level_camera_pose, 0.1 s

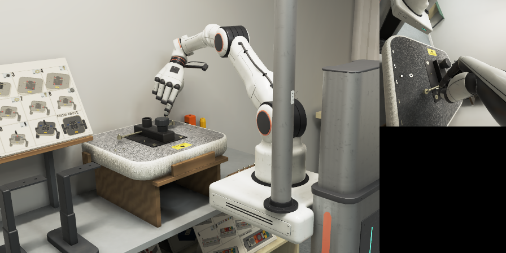R -104 420 1733, -31 95 -7, -9 -10 -99, 0, tips 22 53 177, 23 81 179, 9 63 95, -14 59 84, -31 58 76. Base. Camera 748, -1 27 96, 100 3 0
R474605683469595493491490401000t500500500i500500500m500500500r500500500l500500500 B500500500

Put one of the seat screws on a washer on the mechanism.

R464609684467594494490490401000t501506498i501494498
